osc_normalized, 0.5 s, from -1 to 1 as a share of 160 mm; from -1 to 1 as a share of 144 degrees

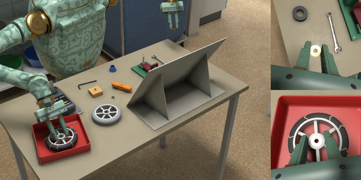R 518 -468 858, 61 -12 -78, -20 -98 0, 32. L 446 353 975, 44 -37 -82, -64 -77 0, 21. Camera 1387 -1023 1799, -53 60 -60, 76 65 -1

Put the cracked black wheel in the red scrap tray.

[-0.001, 0.001, 0.075, 0.000, 0.000, 0.000, 0.18, 0.000, 0.000, 0.000, 0.000, 0.000, 0.000, 1.00]
